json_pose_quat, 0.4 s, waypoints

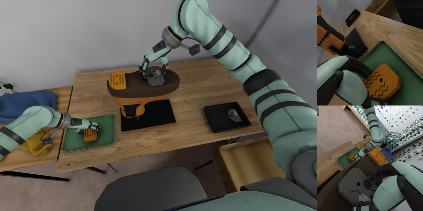R 479 -83 290, 0 0 -100, 1 100 0, 51, tips 13 9 105, 20 72 106, 4 73 105. L 424 241 26, 0 0 -100, -7 100 0, 51, tips 13 -8 105, 18 -71 106, 3 -71 105. Base. Head -12 50. Camera 132 -15 619, 53 -13 -84, -21 -98 3
{"right": {"position": [0.479, -0.083, 0.290], "rotation": [0.002, -0.004, -1.000, 0.002], "gripper": 0.051, "thumb": [0.013, 0.009, 0.105], "index": [0.020, 0.072, 0.106], "middle": [0.004, 0.073, 0.105]}, "left": {"position": [0.424, 0.241, 0.026], "rotation": [0.001, 0.036, -0.999, 0.000], "gripper": 0.051, "thumb": [0.013, -0.008, 0.105], "index": [0.018, -0.071, 0.106], "middle": [0.003, -0.071, 0.105]}, "base": [0.000, 0.000, 0.000], "head": [-0.210, 0.871]}

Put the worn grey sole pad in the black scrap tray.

{"right": {"position": [0.475, -0.092, 0.327], "rotation": [0.001, -0.001, -1.000, 0.001], "gripper": 0.036, "thumb": [0.017, 0.054, 0.088], "index": [0.017, 0.042, 0.099], "middle": [0.004, 0.055, 0.102]}, "left": {"position": [0.425, 0.234, 0.099], "rotation": [0.000, 0.032, -1.000, 0.000], "gripper": 0.036, "thumb": [0.014, -0.032, 0.101], "index": [0.017, -0.054, 0.103], "middle": [0.003, -0.060, 0.103]}}
